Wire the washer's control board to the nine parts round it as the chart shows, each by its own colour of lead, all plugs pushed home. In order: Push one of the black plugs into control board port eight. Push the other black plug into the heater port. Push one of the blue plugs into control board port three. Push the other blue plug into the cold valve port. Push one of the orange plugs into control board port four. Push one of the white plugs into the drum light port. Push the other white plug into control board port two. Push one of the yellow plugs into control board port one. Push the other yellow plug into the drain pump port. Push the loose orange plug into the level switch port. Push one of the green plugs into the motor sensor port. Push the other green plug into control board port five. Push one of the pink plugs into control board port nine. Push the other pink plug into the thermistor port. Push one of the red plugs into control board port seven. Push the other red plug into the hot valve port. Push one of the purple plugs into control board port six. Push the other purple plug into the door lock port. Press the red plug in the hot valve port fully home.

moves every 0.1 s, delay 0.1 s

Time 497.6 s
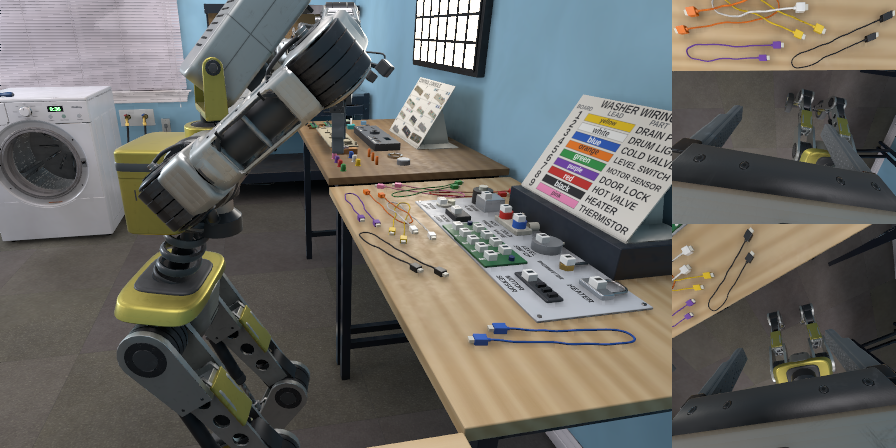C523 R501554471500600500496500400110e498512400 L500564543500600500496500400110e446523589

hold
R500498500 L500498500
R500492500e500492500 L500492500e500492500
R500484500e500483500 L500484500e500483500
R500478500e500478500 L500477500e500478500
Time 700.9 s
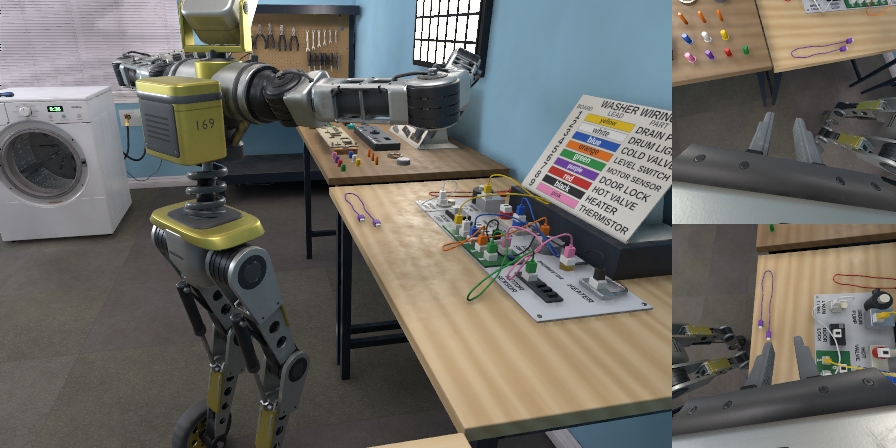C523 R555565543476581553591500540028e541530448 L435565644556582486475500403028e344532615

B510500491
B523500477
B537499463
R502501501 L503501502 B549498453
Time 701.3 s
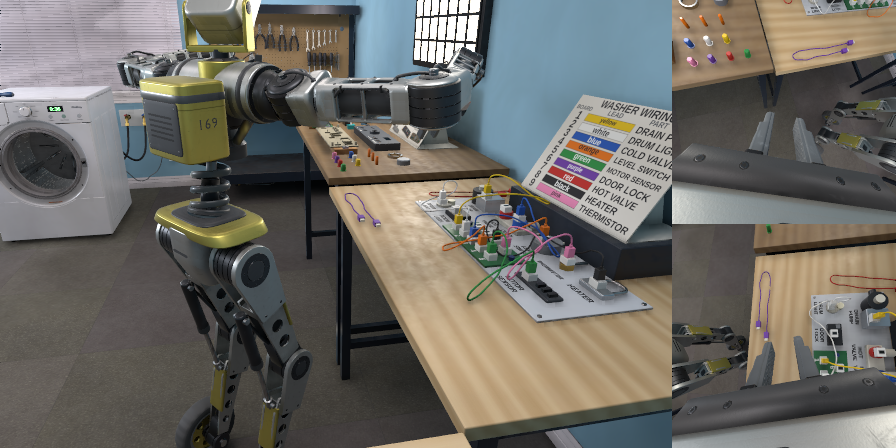C523 R558564543478581554593500538028e542530448 L441565647556582485473500404028e349532621

L503501501 B556497446
B559497443
B558497444
B552498449
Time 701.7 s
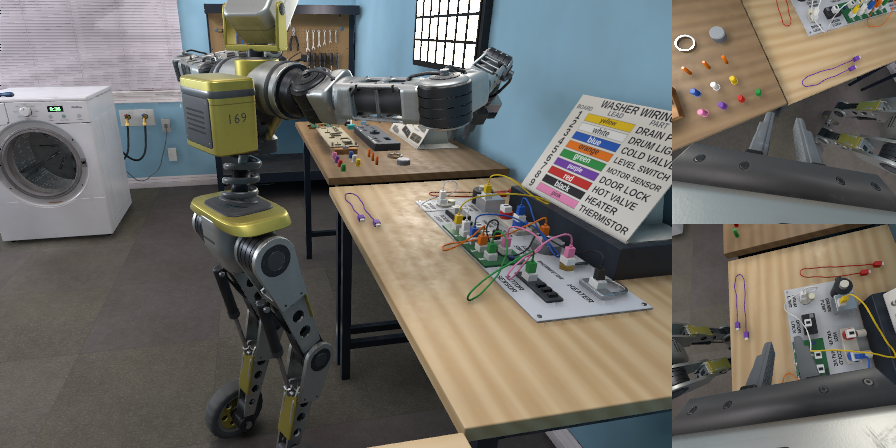C523 R578565539487581557597500523028e546530448 L480565661552582476458500409028e384532649

B543498458
B532499469
L498499499500500499500 B518499483
B505500493
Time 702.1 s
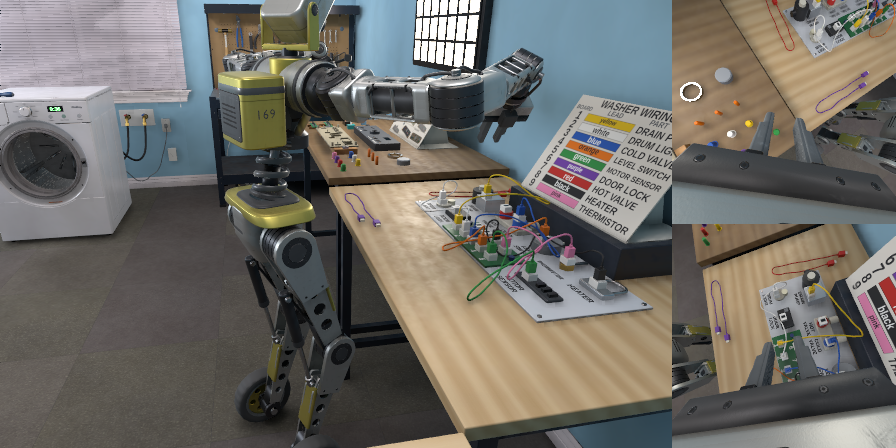C523 R594565533494581558600500510028e550530447 L513566667548582469446500416028e416532668

R498499500 L497499499 B498500491
B498500481
B500500469
R501501499 L502500500 B501500458
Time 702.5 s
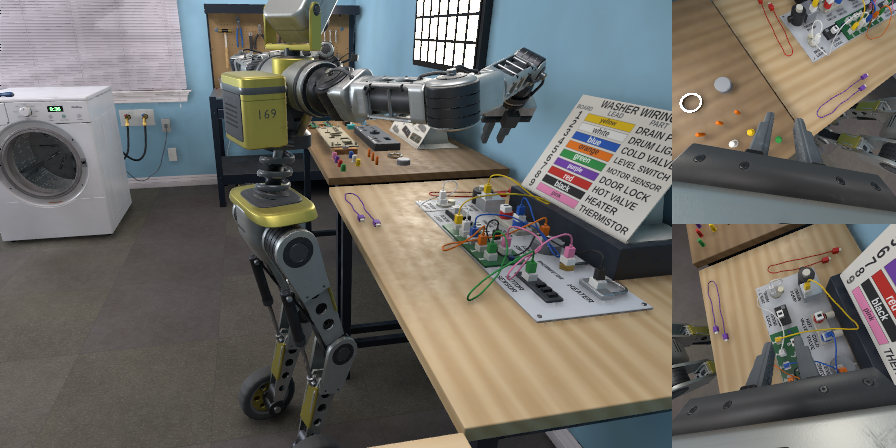C523 R594564529497581558600500506028e548530444 L517565665548581467443500418028e421532670

B501500448
B500500440
R500500499 L501500499 B500500434
B500500429
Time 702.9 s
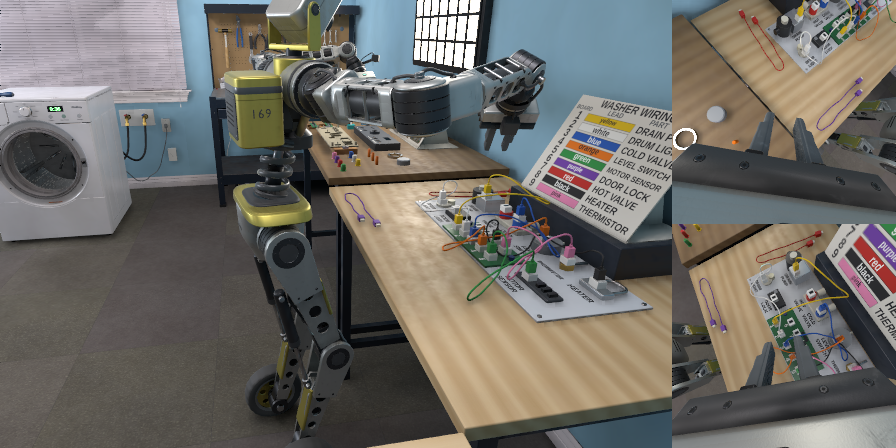C523 R590565509505581558600500491028e531530433 L535565656542581460431500428028e441532675

B500500425
B500500423
B500500423
B500500424
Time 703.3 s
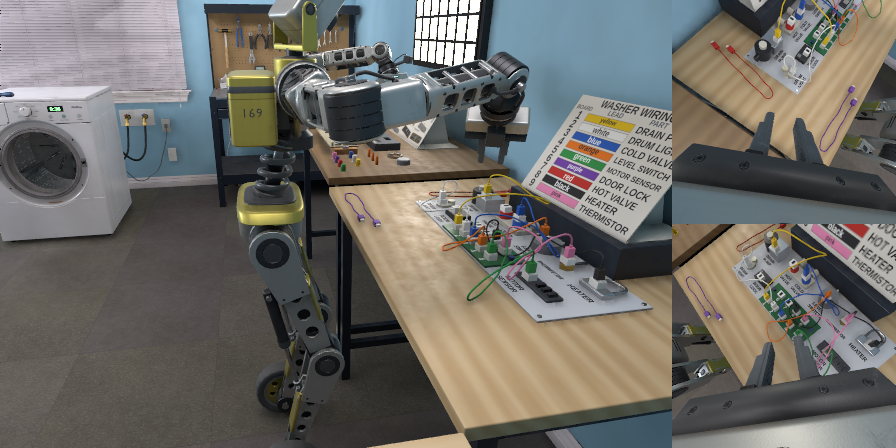C523 R578565481518581555595500468028e503530420 L558565637532581452416500445028e471532677

B500500427
B500500432
B500500438
B500500445
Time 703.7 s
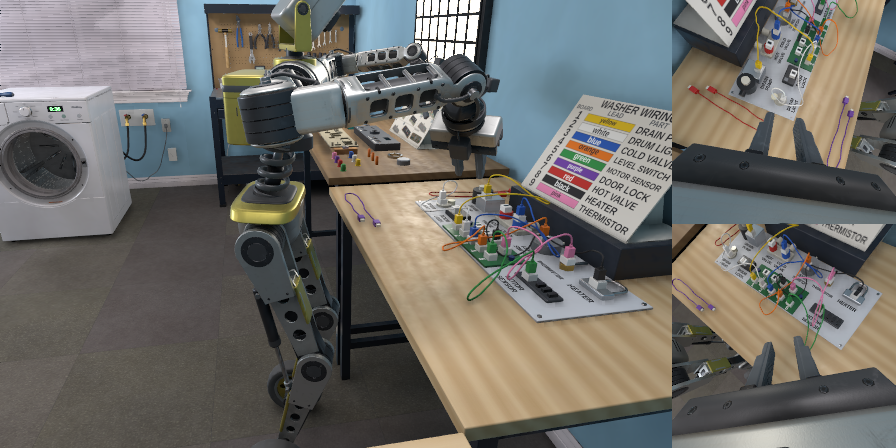C523 R561565458530581550585500448028e474530415 L576565614520582446406500465028e500532672

L500500501 B500500454
B500500464
R501500501 B500500474
L500500501 B500501485
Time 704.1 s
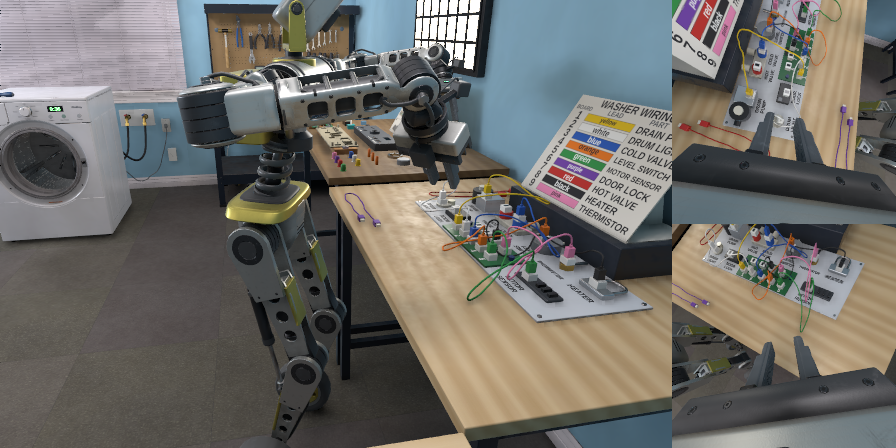C523 R547565444537581545577500436028e455530415 L585565597512582443402500479028e518532666

R501500501 L499500502
hold
L500500500
hold
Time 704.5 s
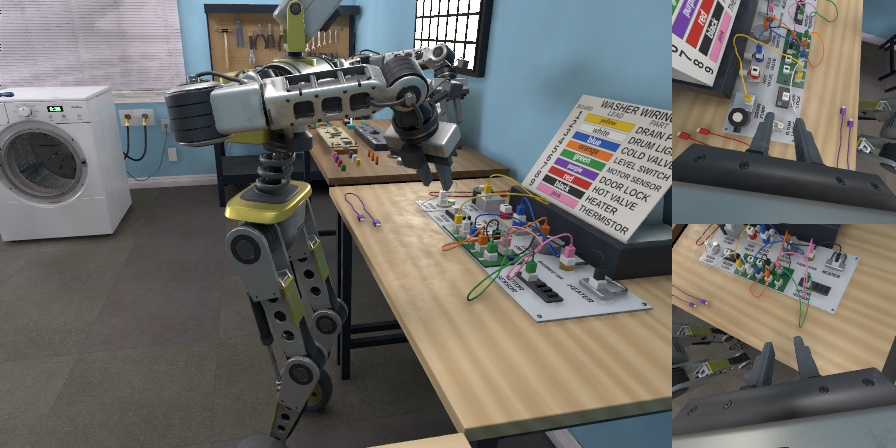C523 R545565443538581544575500434028e452530415 L586565595511581443402500481028e521532665

hold
hold
L504502502504507492500
L510504505509514483500
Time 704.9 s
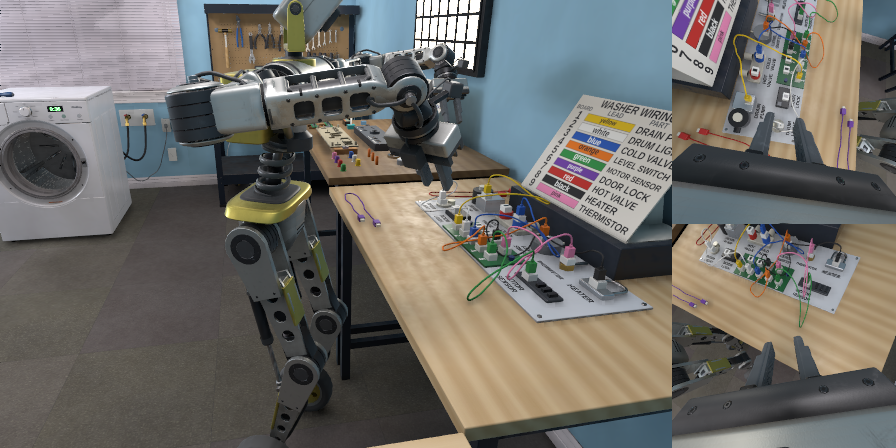C523 R545565443538581544575500434028e452530415 L586565594511581443402500481028e521532665

L517507509512518478500
L524509514514521477500
L531512517515522477500
L535514519516521478500
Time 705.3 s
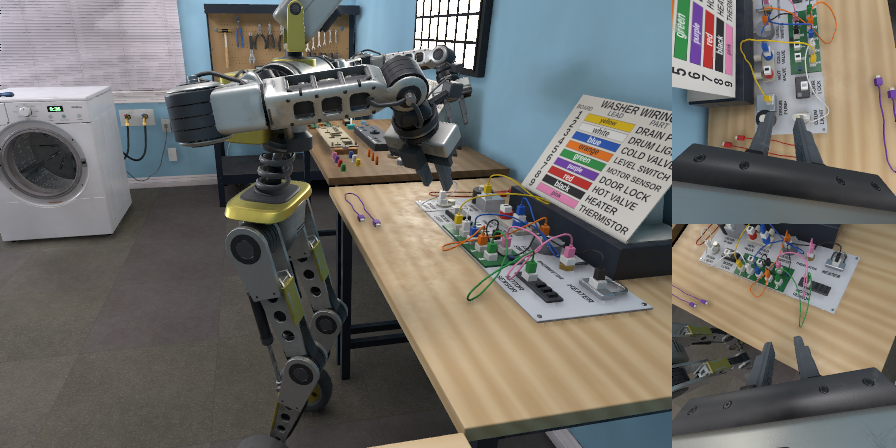C523 R545565443538581544575500434028e452530415 L593568598522585453405530510028e522532664

L537516520517521479500
L538517521518521480500
L539518522518520481500
L540519522519520483500
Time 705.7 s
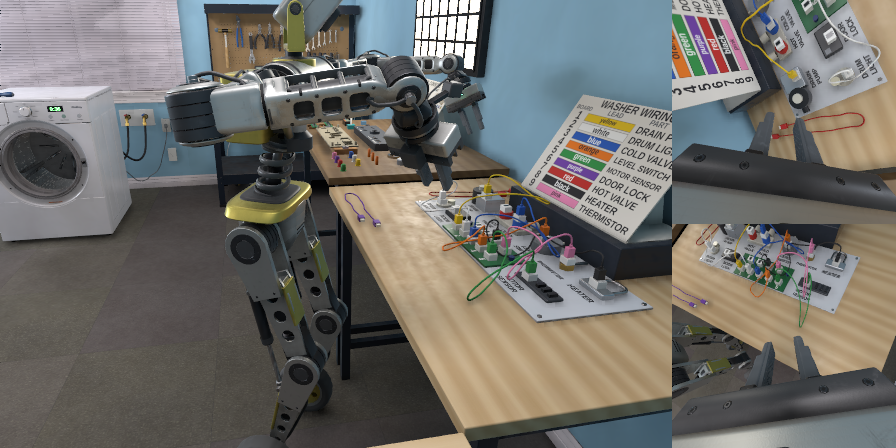C523 R545565443538581544575500434028e452530415 L609575607537587466428550549028e527532662

L540520522520519484500
L539521521521519484500
L537523521521519484500e516502490
L535526520522519485500e515503489
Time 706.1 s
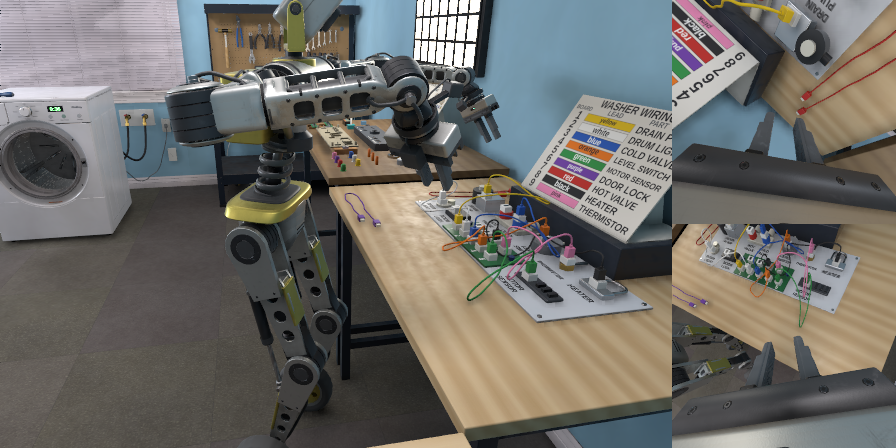C523 R545565443538581544575500434028e452530415 L627584616549584479460544580028e534534658

L532529518523519486500e516505488
L528534516524518488500e516511486
L522540512522516489500e513513487
L514546508518512491500
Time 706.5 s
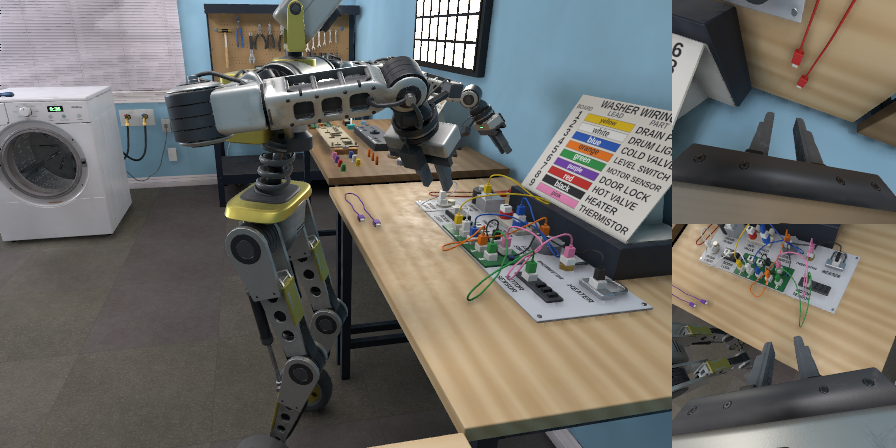C523 R545565443538581544575500434028e452530415 L641596624561578491493517598028e541536652

L507546504510507495500
L502541501
L500524501
L500508500
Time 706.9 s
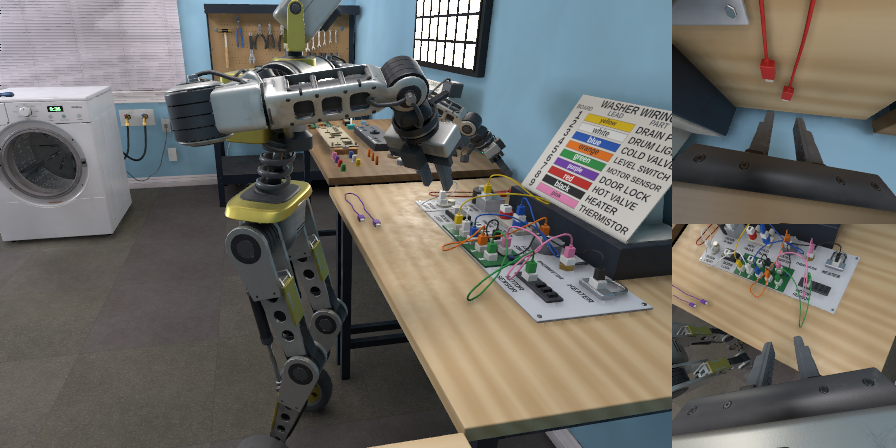C523 R545565443538581544575500434028e452530415 L645615627567575496506500600028e546543647

hold
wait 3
L500499501
hold
L500499500
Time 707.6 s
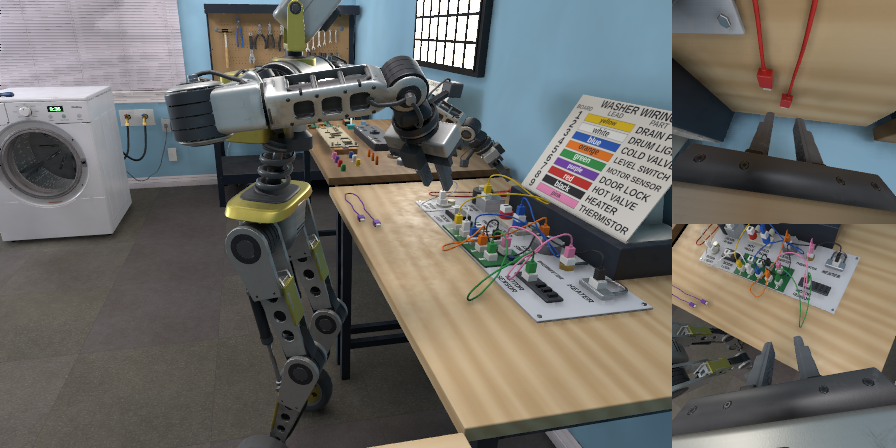C523 R545565443538581544575500434028e452530415 L645617627567574496505500600028e546544646

hold
hold
hold
L508512500
L515523499500499500500
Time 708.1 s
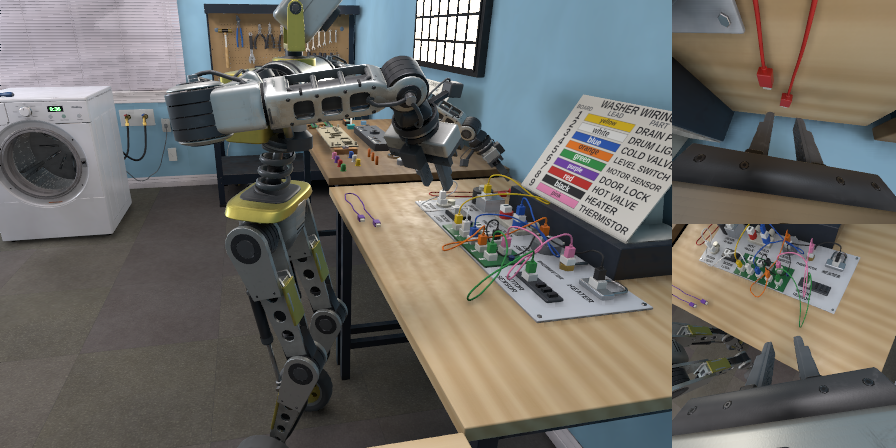C523 R545565443538581544575500434028e452530415 L645618627567574496505500600028e546544646

L514525498
L510520500
L506512501
L503507500
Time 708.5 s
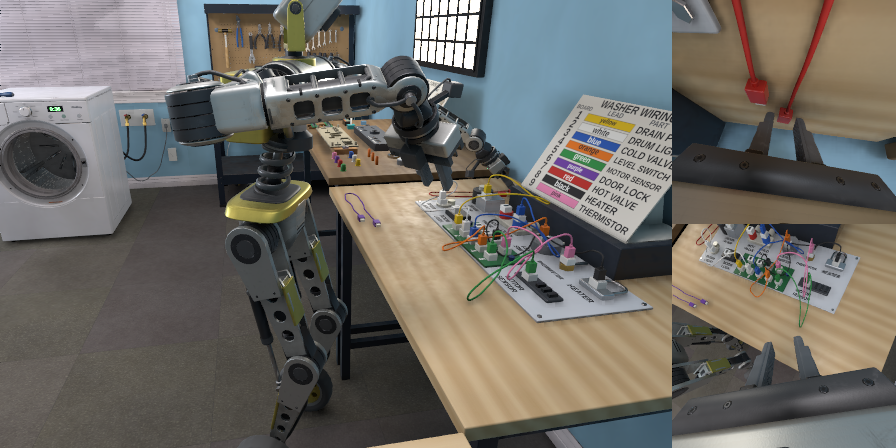C523 R545565443538581544575500434028e452530415 L651627626567575497505500600028e551551638

hold
hold
hold
L500500500500500500472
hold
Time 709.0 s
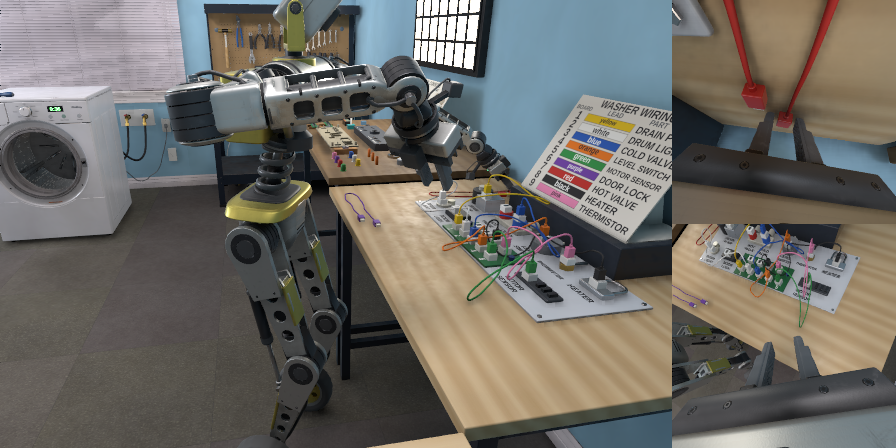C523 R545565443538581544575500434028e452530415 L651628626567574497505500600028e552553636

hold
hold
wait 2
L496482500498501504500
L489463500494502509500
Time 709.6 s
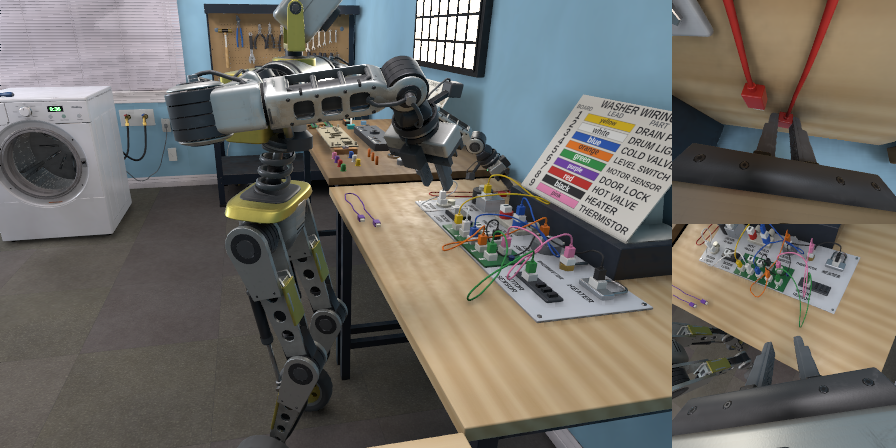C523 R545565443538581544575500434028e452530415 L651628626567574497504500600017e552553636

L476455501492503512500
L464457501490503513500e476472534
L455461502489502514500e471476534
L448466501488500515500e466483532
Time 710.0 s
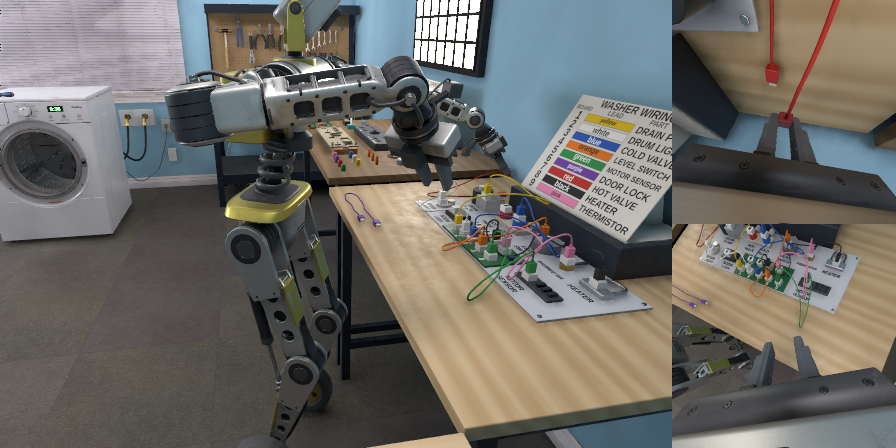C523 R545565443538581544575500434028e452530415 L642611627554583486507512599017e545542648

L445468501488500515500e465486529
L445468502488500515500
L445469501487500516500
L445468501487499516500
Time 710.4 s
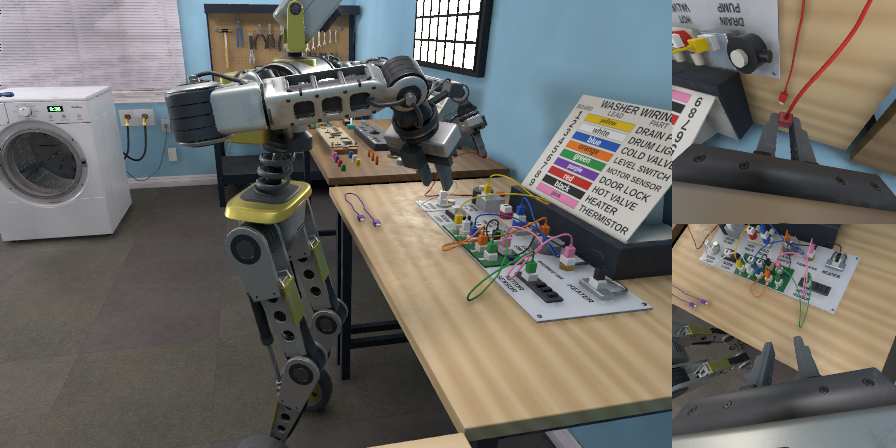C523 R545565443538581544575500434028e452530415 L619597627536589471502530595017e530536660

L445468502488499516500
L445468502488500516500
L444469501488500516500
L443469499488500515500
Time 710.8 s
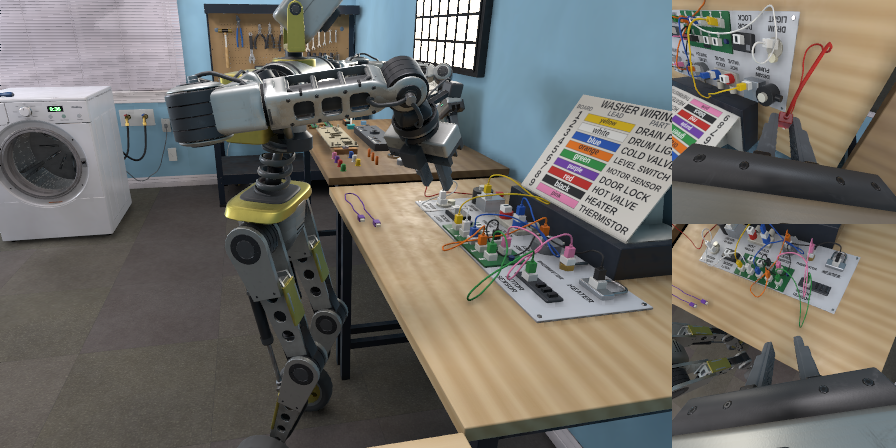C523 R545565443538581544575500434028e452530415 L595583628517588455492547588017e515534667

L443470498489499515500
L443472496490499516500e468504504
L444475494491499516500e470506503
L446478493494498515500e470506502
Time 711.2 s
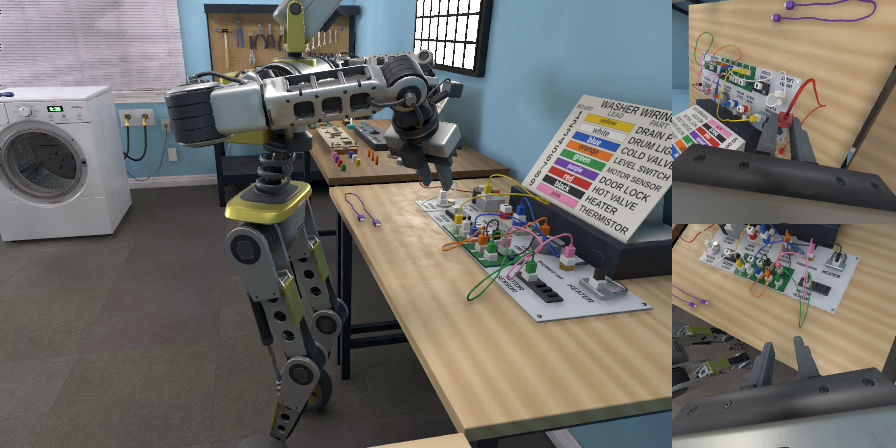C523 R545565443538581544575500434028e452530415 L570570627499581441479557579017e500535670

L448480494497498513500
L450482496499498512500
L453483498501498511500
L456484499502497511500
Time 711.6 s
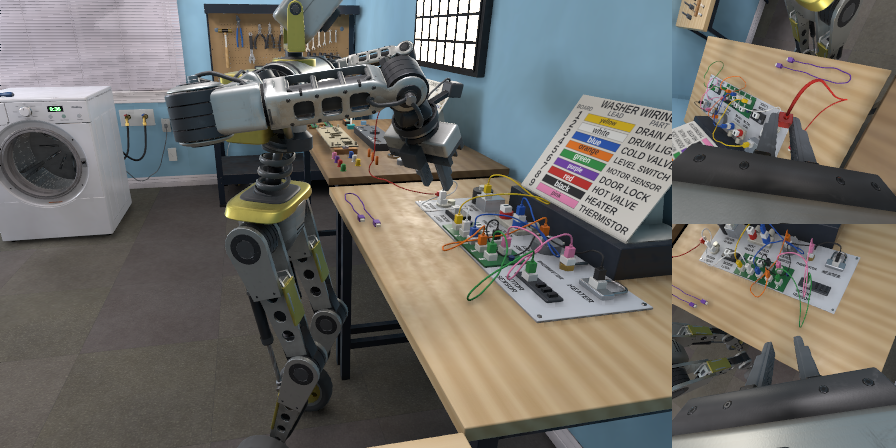C523 R545565443538581544575500434028e452530415 L548561624486576437466556575017e486537671

L459486499503497511500
L463487498503498511500
L468488493504498511500
L474491484504497512500
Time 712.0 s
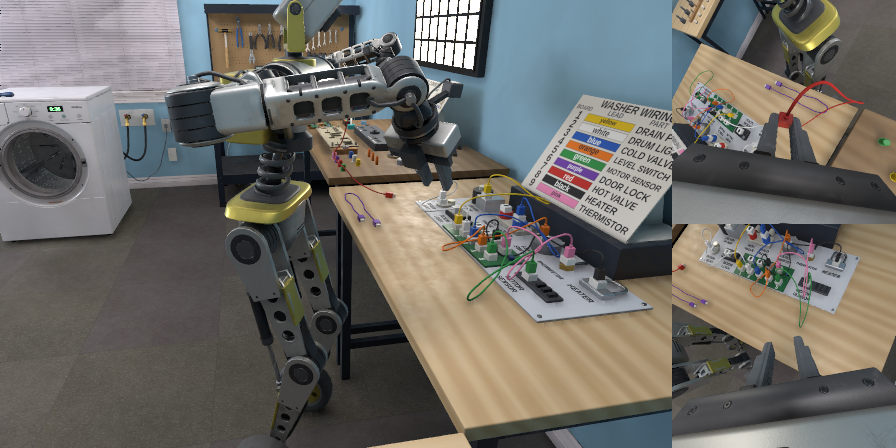C523 R545565443538581544575500434028e452530415 L530555624477576439454547576017e475537669

L485496467505495515500
L496501452507494518500
L503505444508493518500
L506506441508492517500
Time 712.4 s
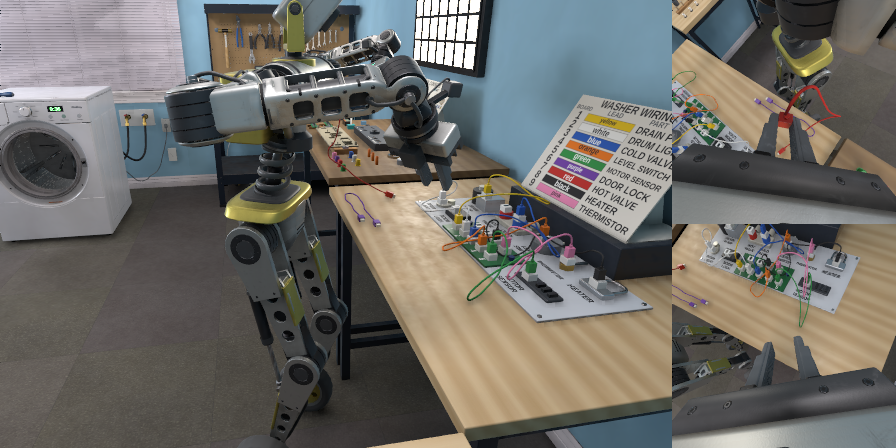C523 R545565443538581544575500434028e452530415 L523553610464575444441529575017e480532670

L507505441508491516500
L508504440509489514500
L510501439509488512500
Re500500501 L511499439508488511500e574508472
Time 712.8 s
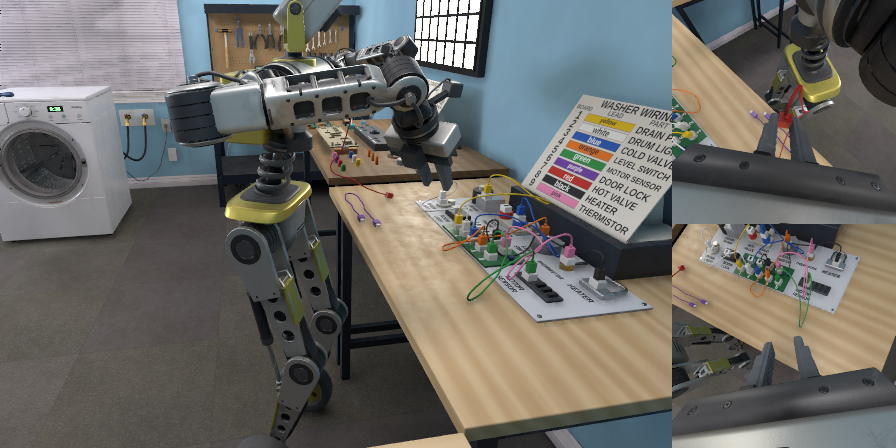C523 R545565443538581544575500434028e452530415 L526555584454572448427502569017e509532669

L512497439508487509500
L513496439507486507500
L515497438506485505500
L516498438505485503500e545492452
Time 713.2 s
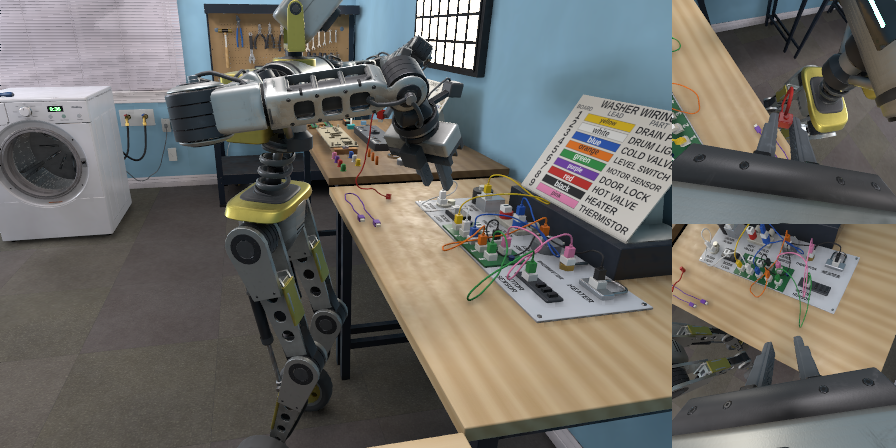C523 R545565443538581544575500434028e452530415 L530554558452572449417483553017e539534654

L517498438505486501500
L519500440504486500500
L525507445503484500500
L533514454502483499500
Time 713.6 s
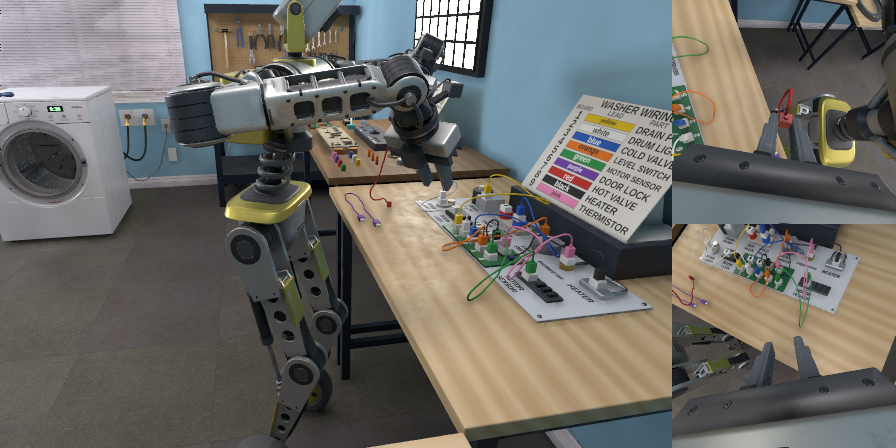C523 R545565443538581544575500434028e452530415 L537554532461575446409476534017e557530631

L544522474501484499500e506501486
L554527494501486499500
L560527505500487497500
L561525508499488496500
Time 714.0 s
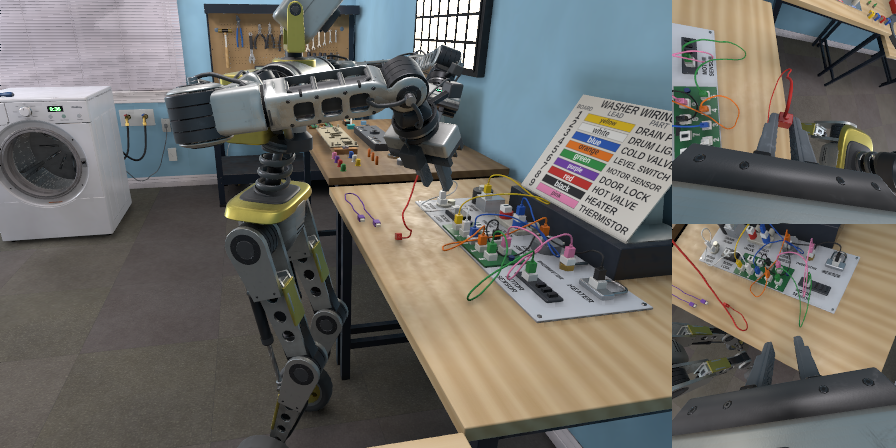C523 R545565443538581544575500434028e452530415 L555563520473576441404475512017e561531623

L561523509498488495500
L559523510498489494500e498510504
L556528511497489493500e497510506
L551535511495490492500e496517506
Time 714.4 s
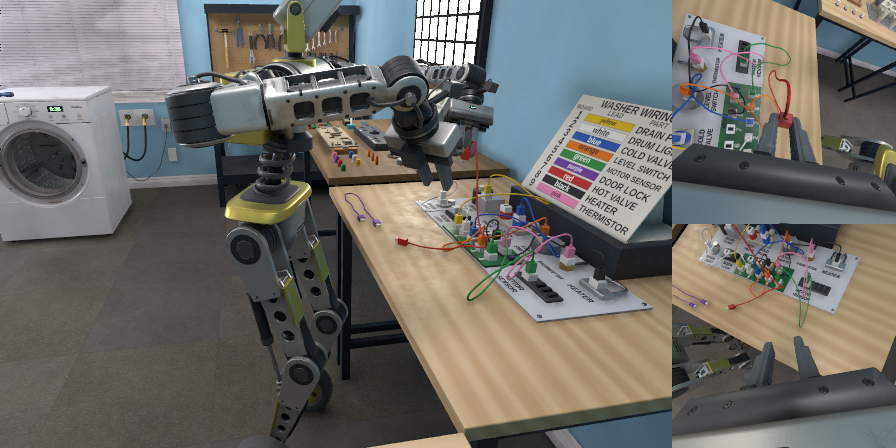C523 R545565443538581544575500434028e452530415 L581573523489576436402481495017e560537626

L538545510494491491500e494523508
L524553507494493490500e492526509
L512558504495495490500e492528506
L505558502496497492500e492528502
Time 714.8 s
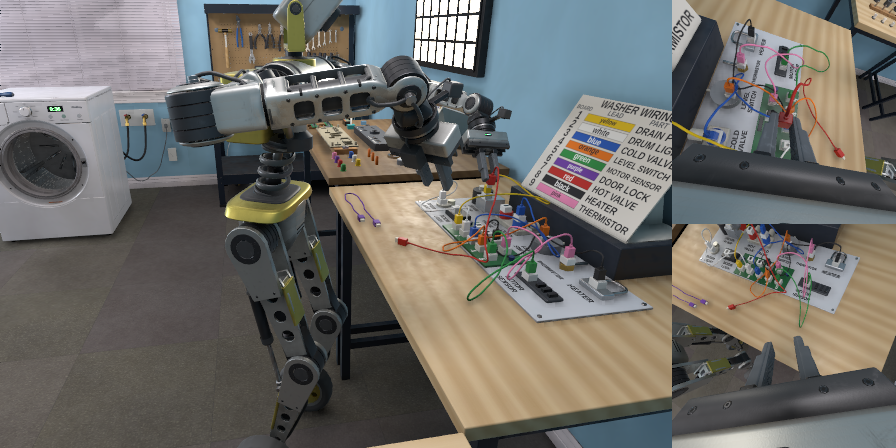C523 R545565443538581544575500434028e452530415 L598592527506571429402493484017e558546628

L501554501497498495500e494526497
L500546501
L499527500
hold
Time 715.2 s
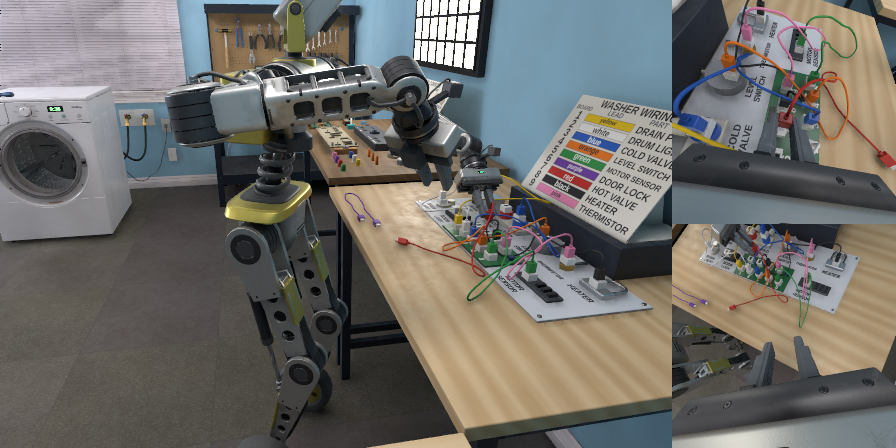C523 R545565443538581544575500434028e452530415 L599615528514567427402499481017e555558627

hold
hold
hold
L500503500500500499500
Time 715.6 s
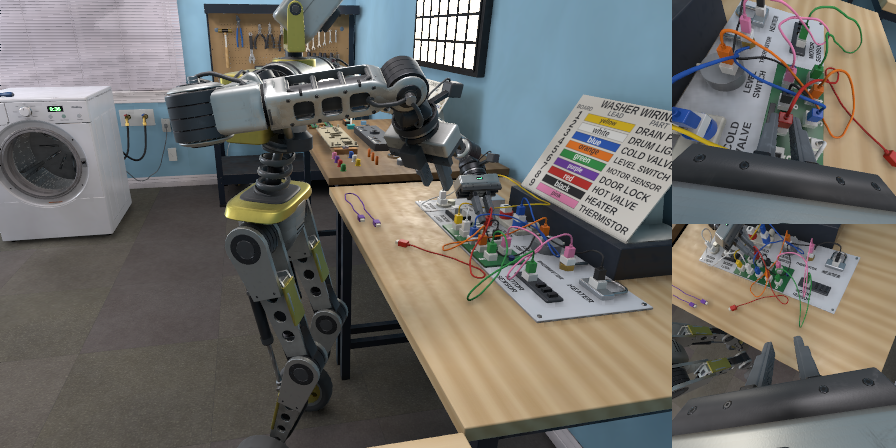C523 R545565443538581544575500434028e452530415 L599617528514567427402500481017e555559627

L500505499
L500506499
L501505499
L501506499501500500500
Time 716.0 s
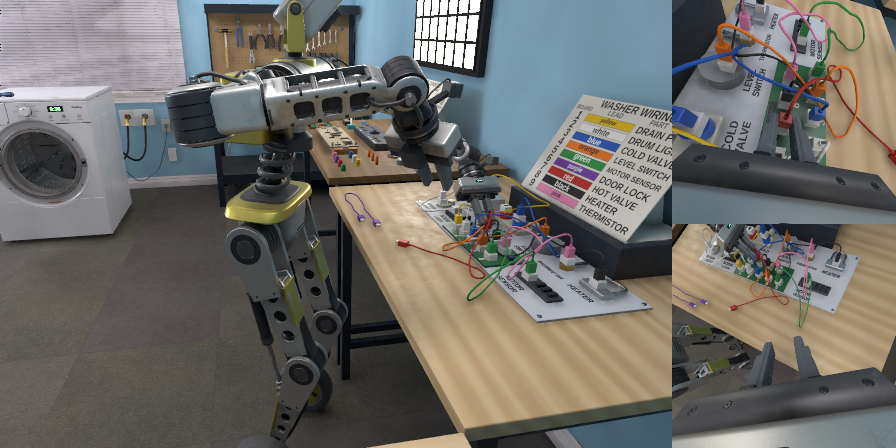C523 R545565443538581544575500434028e452530415 L599619528515566427402500481017e555560626

L500509499
L500513498502500500500
L500516498503500501500
L500517498
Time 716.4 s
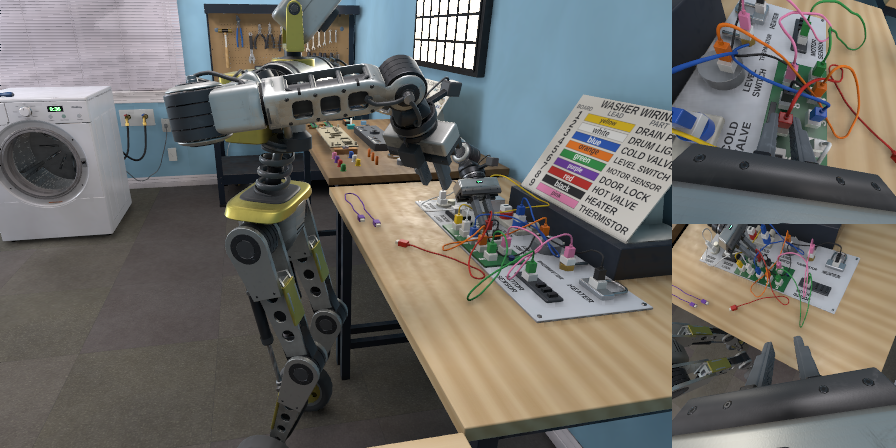C523 R544564443539581544575500434028e452530415 L599620527515567427402501481017e555560626

L500511498
L500504500500500500500
L500499501499500500500
L500498502
